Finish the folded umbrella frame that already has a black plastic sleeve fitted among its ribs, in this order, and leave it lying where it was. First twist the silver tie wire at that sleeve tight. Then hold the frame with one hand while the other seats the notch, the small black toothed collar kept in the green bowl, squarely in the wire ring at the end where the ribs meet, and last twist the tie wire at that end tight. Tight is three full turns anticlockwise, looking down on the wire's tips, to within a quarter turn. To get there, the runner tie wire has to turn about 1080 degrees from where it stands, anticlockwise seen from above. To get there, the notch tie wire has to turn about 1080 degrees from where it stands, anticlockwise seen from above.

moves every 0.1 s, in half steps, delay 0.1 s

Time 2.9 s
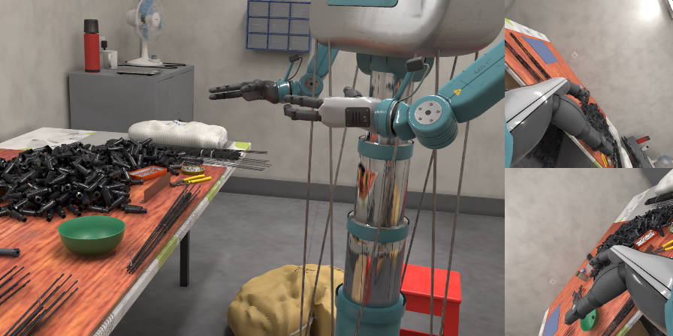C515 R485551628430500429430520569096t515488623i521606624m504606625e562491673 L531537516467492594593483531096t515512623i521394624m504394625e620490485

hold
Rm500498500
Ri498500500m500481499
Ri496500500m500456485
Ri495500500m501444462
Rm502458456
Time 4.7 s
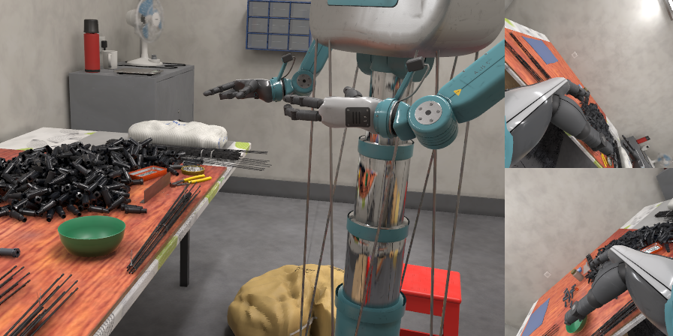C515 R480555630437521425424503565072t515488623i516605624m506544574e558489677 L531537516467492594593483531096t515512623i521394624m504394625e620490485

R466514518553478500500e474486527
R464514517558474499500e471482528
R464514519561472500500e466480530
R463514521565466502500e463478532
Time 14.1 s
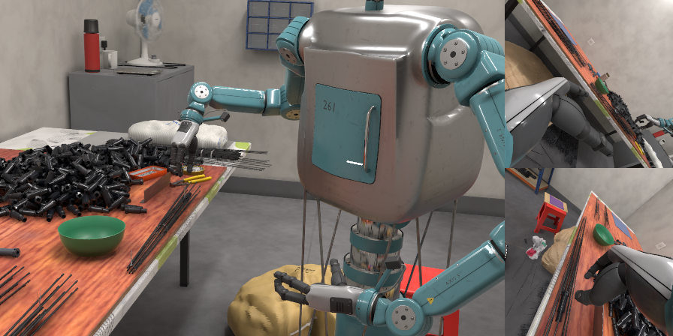C515 R455611649500600500451500413016t515523625i515566626m506543574e532564683 L531622516467492594593483531096t515512623i521394624m504394625e618573477

R500520500500570500500t500501500i500499500
R500520500500568500500t500501500i500499500
R500520500500566500500t501507499i501496499m500500499
R502520501500562500500t500502500i500501500m500500501
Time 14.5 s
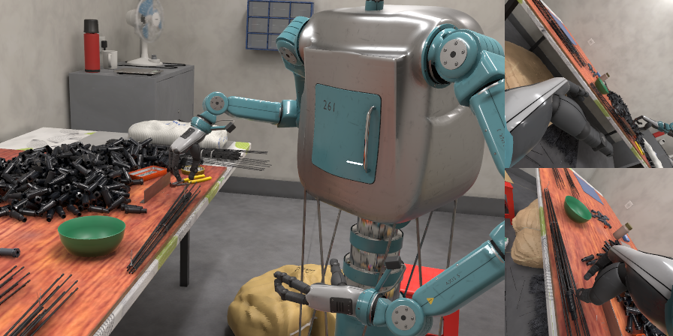C515 R455616649500600500414500449012t515526624i515563625m506543574e544571675 L531622516467492594593483531096t515512623i521394624m504394625e618573477

R500518500500558500500t500502500m500500501
R500516500500554500500m500500501e519532447
R500516500500550500500e513516469
R502514501502546501500e507506486
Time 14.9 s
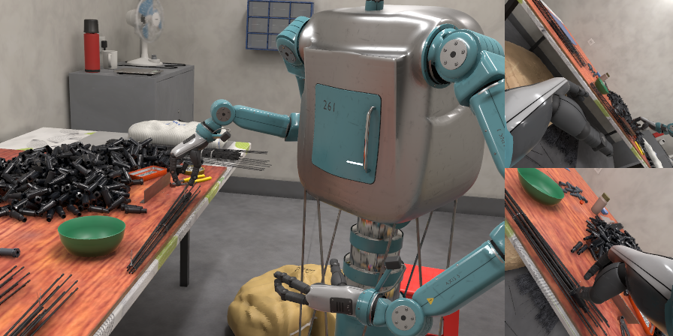C515 R455619649500600499401500489010t516529624i516563625m506544575e550579663 L531622516467492594593483531096t515512623i521394624m504394625e618573477

R502512501502538501500e504502495
R500510500500524500500e499500502
R500508500500512500500e497496508
R499508502e498492512
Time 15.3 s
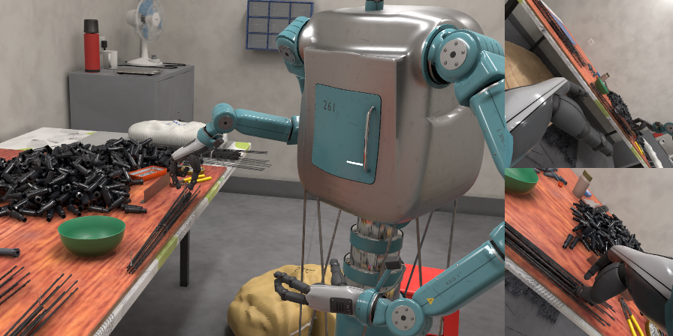C515 R455622649500600500401500512010t516529624i516564625m506544575e551580661 L531622516467492594593483531096t515512623i521394624m504394625e618573477

Re497492514
R500502500
hold
hold
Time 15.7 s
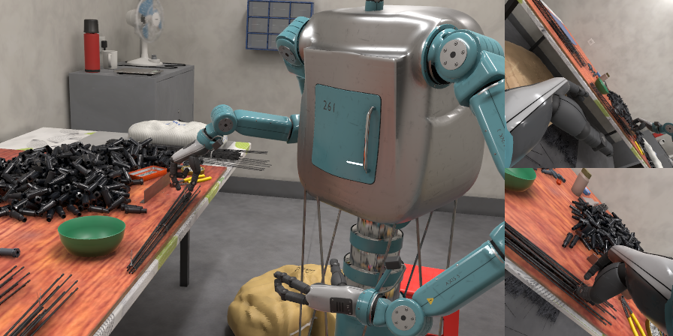C515 R455623649500600500401500513010t516529624i516564625m506544575e550579663 L531622516467492594593483531096t515512623i521394624m504394625e618573477

hold
Rt499505500i500495500
hold
Rt499505500i500495500
R498500499t500505500i500495500
Rt500504500i500495500
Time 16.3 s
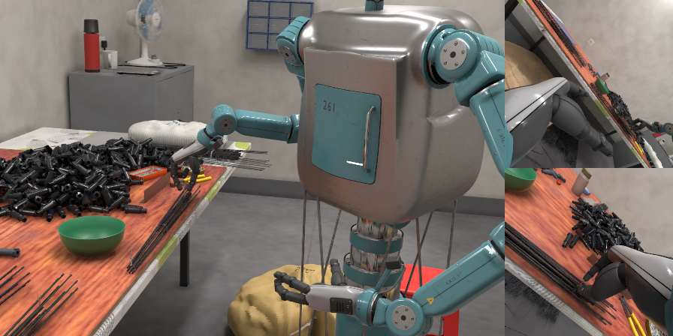C515 R455623649500600500401500513002t515534624i516559626m506544575e550579663 L531622516467492594593483531096t515512623i521394624m504394625e618573477

Rt501504500i501495500
Rt500505500i501494500
hold
Rt500505500
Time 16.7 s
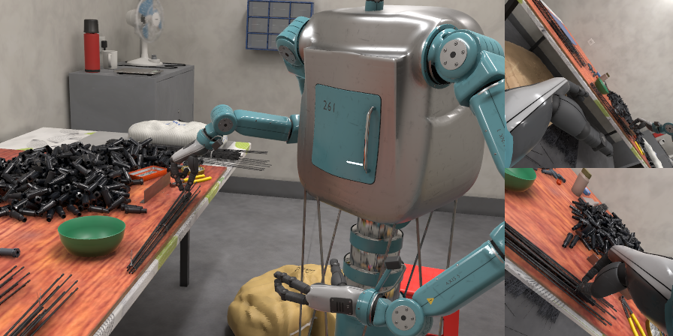C515 R455623649500600500401500513000t515539624i516554626m506544575e550579663 L531622516467492594593483531096t515512623i521394624m504394625e618573477

Rt500503499i500496499m500500499
Rt501505498i501494498m500500497
Ri501493498
R500500500500498500500t500506498i501493498m500500497
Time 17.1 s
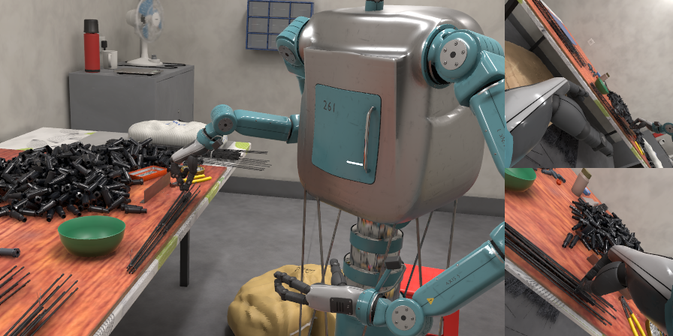C515 R455623649500600500401500513000t515541624i517551625m506544574e550579663 L531622516467492594593483531096t515512623i521394624m504394625e618573477

Rm500500497
R500500500500498500500t500506498m500500497
R502500501500498500500t500504499i500496499m500500497
R502502501500494500500i501496499m500500497
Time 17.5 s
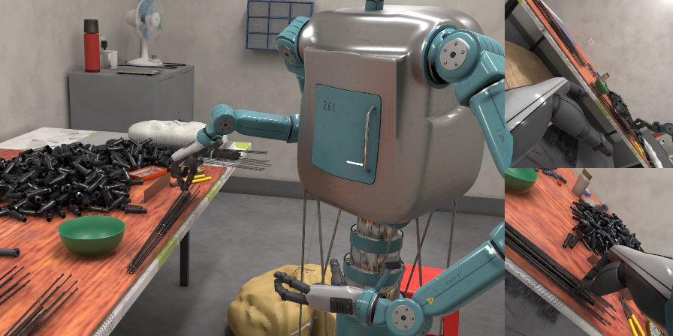C515 R455622649500600500401500512000t515542624i517549625m506544570e550579664 L531622516467492594593483531096t515512623i521394624m504394625e618573477

R500502500500490500500
R500500500500484500500
R500500500500476500500
R500500500500462500500
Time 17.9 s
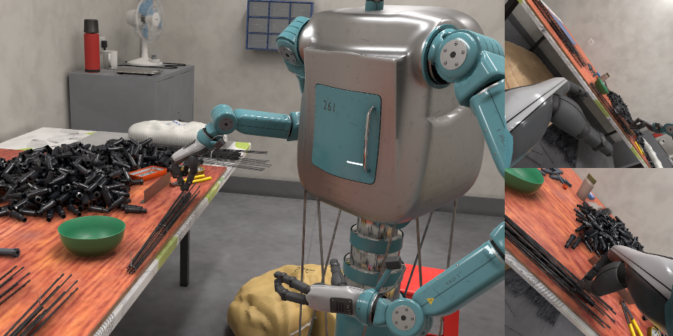C515 R455622649500600500400500505000t515542624i517550625m506544567e550576667 L531622516467492594593483531096t515512623i521394624m504394625e618573477

R498500499500448500500
R498502499500440500500t501505498
R500502500500438500500t501506498i501494498
R500500500498438499500t501507498i501493498m500501498
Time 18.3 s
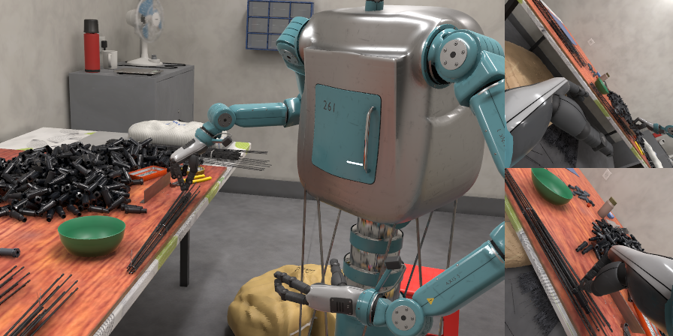C515 R455623649500600500405500470000t515542624i517550625m506544567e545565680 L531622516467492594593483531096t515512623i521394624m504394625e618573477

R500500500498438499500t501508497i501492497e440428551
R500502500500438500500t501509497i501492497m500500497e452466523
R500500500500438500500i501490496m500500498
R501500498500436500500t501509497e454494505
